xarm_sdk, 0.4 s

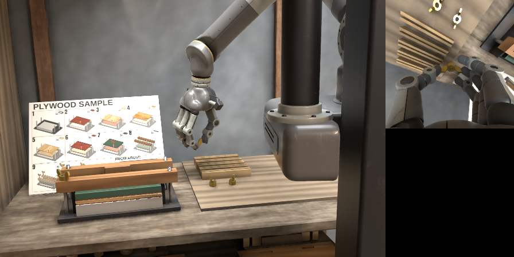R 632 339 957, 14 10 -99, -61 79 0, 45, tips 0 -32 176, 30 26 177, 0 37 179, -30 24 177. Base. Camera -628 272 1265, 98 6 -21, 5 -100 -3
arm.set_servo_cartesian([632.4, 338.7, 956.8, -179.9, 9.9, -142.6])
arm.set_gripper_position(254)
arm.move_thumb(0.0, -31.8, 175.5)
arm.move_index(30.3, 25.8, 177.4)
arm.move_middle(0.0, 37.0, 178.8)
arm.move_ring(-30.3, 24.1, 177.1)
base.move(0.0, 0.0, 0.0)

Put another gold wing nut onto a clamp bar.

arm.set_servo_cartesian([585.8, 423.0, 966.5, -180.1, 10.0, -141.6])
arm.set_gripper_position(173)
arm.move_thumb(0.0, -24.3, 173.6)
arm.move_index(30.3, 25.7, 177.5)
arm.move_middle(0.0, 25.7, 176.7)
arm.move_ring(-30.3, 23.8, 177.0)
